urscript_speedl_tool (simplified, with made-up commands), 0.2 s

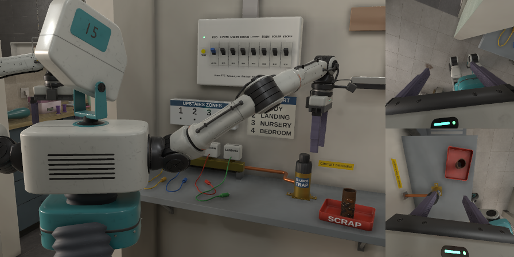R 411 286 1118, 0 100 0, -52 0 -86, 82. L -475 276 1222, 0 100 0, 100 0 8, 128. Base. Camera 501, 0 20 98, 100 -1 0

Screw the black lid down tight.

halt
